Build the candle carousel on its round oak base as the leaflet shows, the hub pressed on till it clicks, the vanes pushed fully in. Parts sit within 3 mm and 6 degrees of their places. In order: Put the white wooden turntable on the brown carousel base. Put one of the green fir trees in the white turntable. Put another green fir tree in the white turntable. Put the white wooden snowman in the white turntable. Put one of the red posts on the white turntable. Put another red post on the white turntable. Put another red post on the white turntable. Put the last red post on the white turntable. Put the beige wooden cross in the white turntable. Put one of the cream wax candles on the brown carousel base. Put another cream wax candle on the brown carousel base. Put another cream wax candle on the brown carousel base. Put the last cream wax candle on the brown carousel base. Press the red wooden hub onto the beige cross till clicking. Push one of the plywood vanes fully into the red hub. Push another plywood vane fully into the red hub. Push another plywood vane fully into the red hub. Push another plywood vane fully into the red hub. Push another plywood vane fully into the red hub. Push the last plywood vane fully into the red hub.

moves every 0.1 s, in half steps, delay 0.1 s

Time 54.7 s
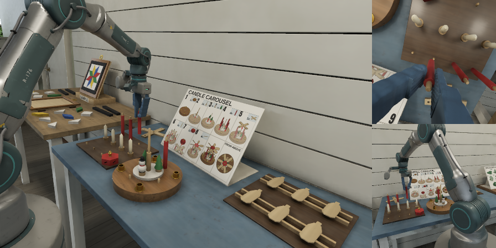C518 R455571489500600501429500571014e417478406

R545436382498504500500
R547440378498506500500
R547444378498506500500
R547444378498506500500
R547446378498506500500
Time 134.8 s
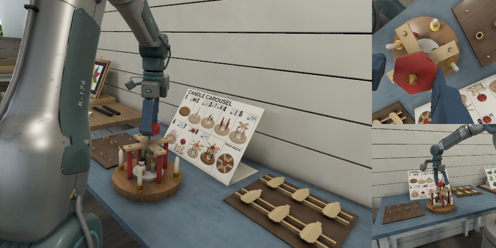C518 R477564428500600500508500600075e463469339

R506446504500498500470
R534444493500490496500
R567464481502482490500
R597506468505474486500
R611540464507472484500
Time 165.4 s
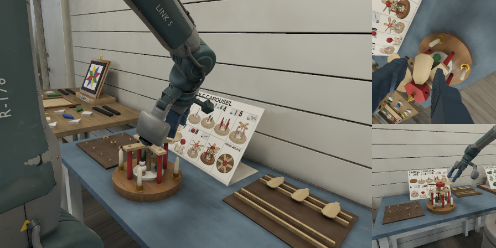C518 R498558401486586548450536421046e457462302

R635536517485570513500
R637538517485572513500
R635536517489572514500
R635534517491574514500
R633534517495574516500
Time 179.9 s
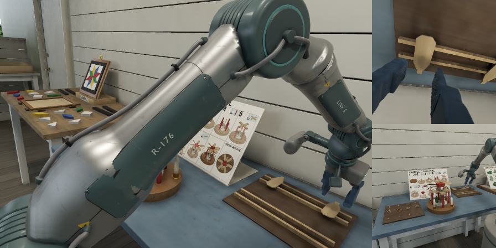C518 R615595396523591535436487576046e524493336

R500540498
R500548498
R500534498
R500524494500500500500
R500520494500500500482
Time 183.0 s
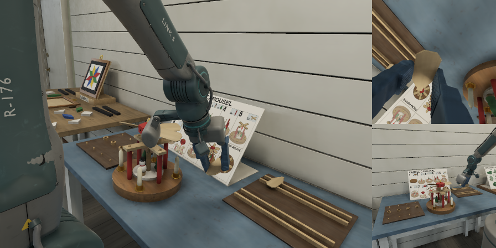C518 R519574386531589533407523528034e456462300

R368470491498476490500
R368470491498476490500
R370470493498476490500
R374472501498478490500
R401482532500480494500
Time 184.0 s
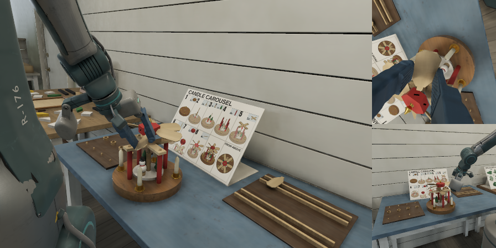C518 R473565396534585540408538499034e460463289

hold
hold
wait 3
R500498496
hold
hold
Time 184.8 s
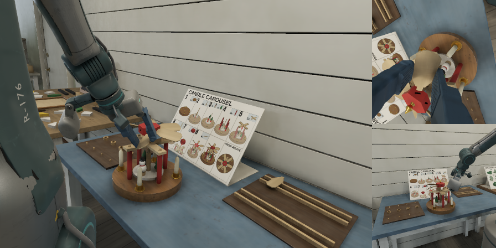C518 R473565398534585541407538499034e460463290

hold
R502494508500498500500
R503492518500494500500
R503494524
R499496522500498500500
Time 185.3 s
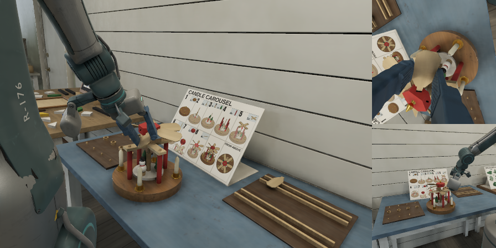C518 R474565400533585541407538496034e459463291

R497498520
R497498518
R500498512
R500498504
hold
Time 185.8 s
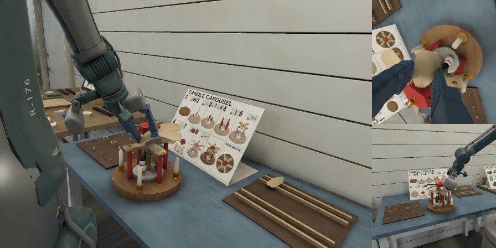C518 R473565405533585541407538496034e459462297

R500500498
hold
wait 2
R500498496
R500498496498498500500
hold
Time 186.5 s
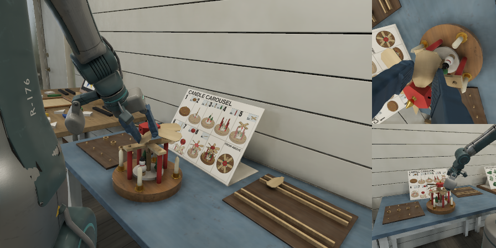C518 R473565405533585542408538496034e459462297

R500498496498498500514
hold
hold
hold
R498494496
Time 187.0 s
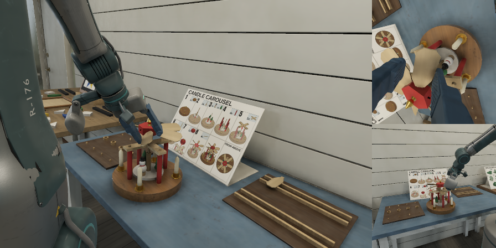C518 R474565404532585541408538495049e459462296

R488478488
R481456479500498500497
R489428482498496502500
R506414490496490502500
R538438501490480504500
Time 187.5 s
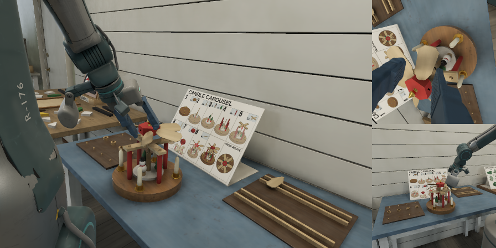C518 R471555401531586541407537493046e459463287

R564476508486468505500
R582502513484462505500
R587506515482458503500
R598508514478454499500
R608510514476448497500
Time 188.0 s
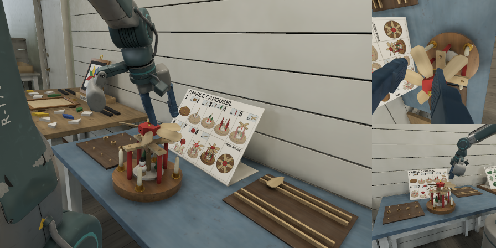C518 R488551404515592536413529461046e456462296

R619510517474442495500
R627510517472438493500
R633512517470436489500
R634512515473436485500
R634512515475438481500
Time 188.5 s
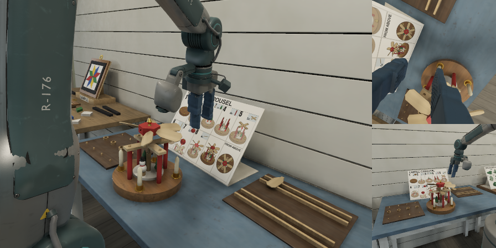C518 R519554409503598519447517417046e470465322

R635510517477438479500
R635510519477438475500
R637510519479436473500
R637510521483436471500
R637508521487436469500
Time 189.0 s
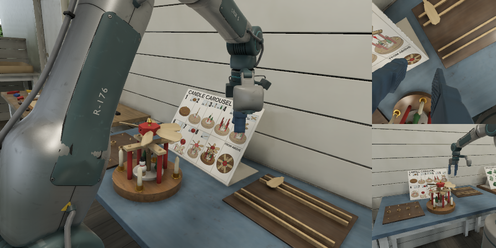C518 R549556413512599505494506400046e484472337

R637508523491436468500
R635508525493438466500
R629522525497440466500
R613544524499444470500
R575580517501460478500
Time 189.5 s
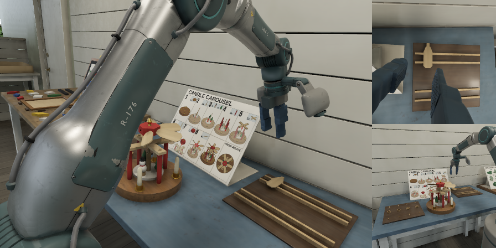C518 R583560418532594509547493412046e498480345

R538610509503476486500
R508624506502488492500
R498616502500492496500
R494590502
R494562502
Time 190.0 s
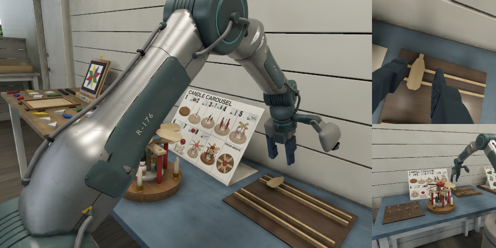C518 R595589421537591517564488424046e508489351

R494530500502498498500
hold
hold
hold
hold
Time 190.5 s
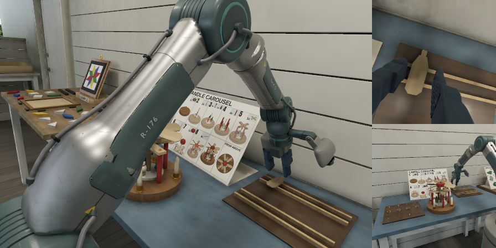C518 R594595421538591518564488424046e509490352

hold
hold
R496496502
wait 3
R496518498
R496540500498500500500
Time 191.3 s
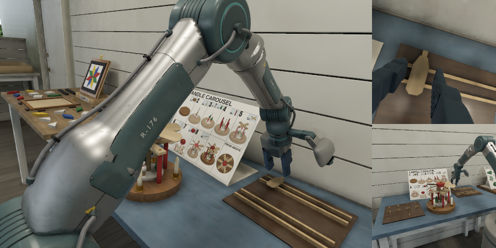C518 R594595421538591518564488424046e509490352

R494548500
R494536504
R492524502500500498500
R494520504500500498482
R496512502
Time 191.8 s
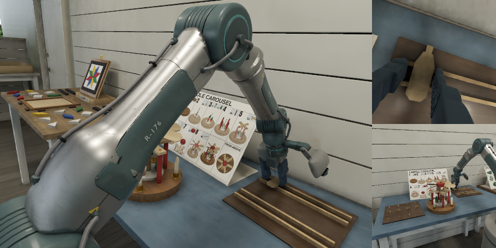C518 R593605421538591517564487424046e511494355

hold
hold
R498498500
hold
R498494500500500500492
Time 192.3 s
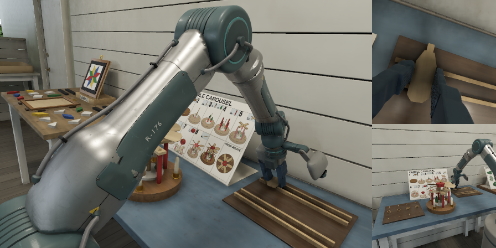C518 R593606422539591517564487424035e511495356

R498470500
R492444494
R465438471
R434456443
R411478424
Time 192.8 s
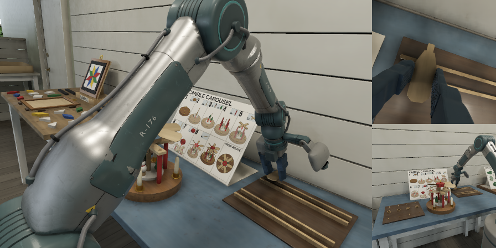C518 R589597418539591517564487424035e507490352

R403492418
R405502418
R415502425
R432500441
R454500460
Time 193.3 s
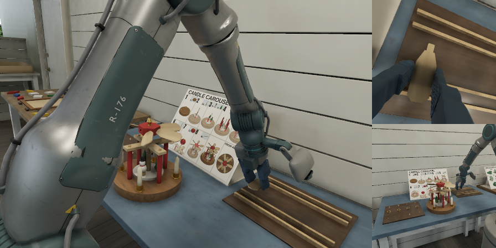C518 R567596399539590518564487424035e493475339

R475500479
hold
hold
hold
hold
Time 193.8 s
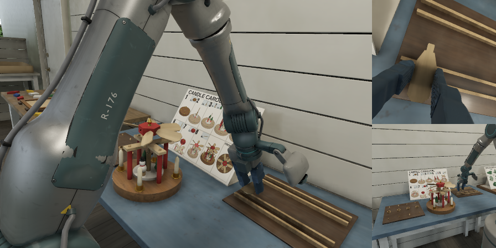C518 R563596396538591517564487424035e489473335

R500508500
R500516502500502500500
R502522502498502500500
R502520502498502498500
R502522502
R500522502500502498500
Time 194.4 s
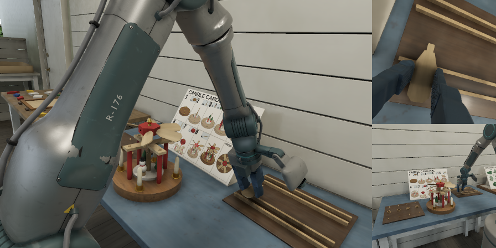C518 R563600396539591516563486424035e491474338

R500520502498502500500
R500518500498502500500
R500512500
hold
hold
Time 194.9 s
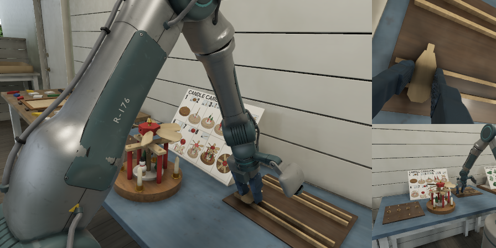C518 R564606397540591514562485423035e494477342

hold
R498498500500500500515
R498498500500500500509
hold
hold
R500496498
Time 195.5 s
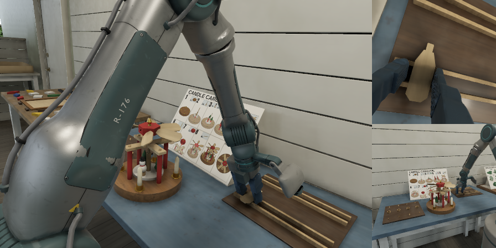C518 R564606397540591514562485423043e494477342

R500486496
R502474494500502500500
R500458494498516502500
R498450498496534508500
R492462500491562514500
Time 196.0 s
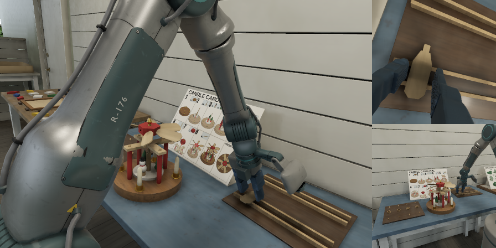C518 R565601396539591513559485421044e492475340

R490482500491584520500
R486498501493594524500
R486498501497598526500
R484496503501598526500
R484496505505598526500
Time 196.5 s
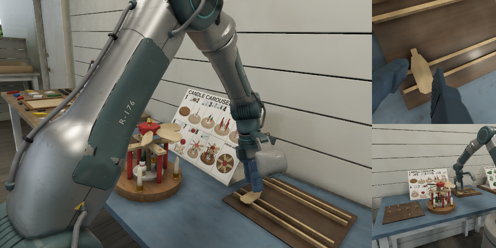C518 R562597397522596486498486401044e496480347

R486498507509596524500
R486498507513596523500
R488496510517596521500
R488494512521596517500
R489494514524596513500
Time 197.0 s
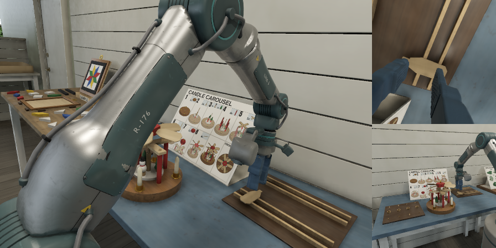C518 R559596399490599489427485433044e505486349

R489494514526596509500
R491494516526598505500
R493494514526598501500
R497494514526596497500
R498492512524594493500
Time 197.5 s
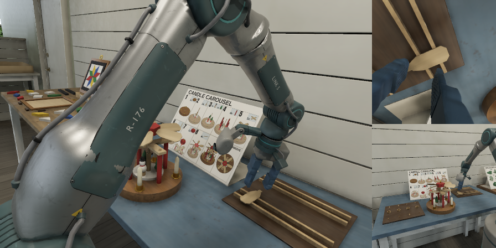C518 R557595403490596524402486516044e501479338

R500492510522588489500
R498492508518578489500
R500494504514560491500
R500494504508540492500
R500496502504520494500
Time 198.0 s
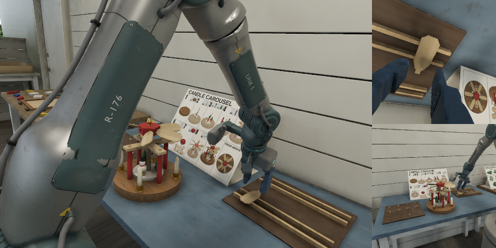C518 R557595405517592536429486569044e493473334

hold
hold
R498498498500500500500
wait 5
R500498498
hold
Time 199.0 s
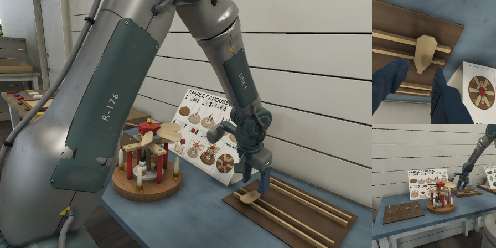C518 R557595406522591536436486575044e491473334

hold
R498498498
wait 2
R496518498
R496540498
R496548498498500500500
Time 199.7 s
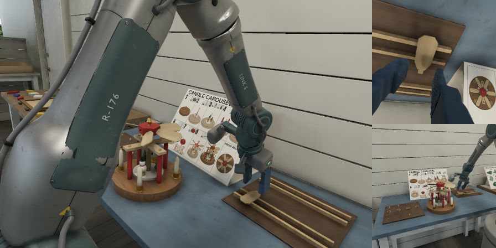C518 R558596405523590536436486575044e492473335

R500536498
R500526496
R502522494500500498484
R500512494
hold
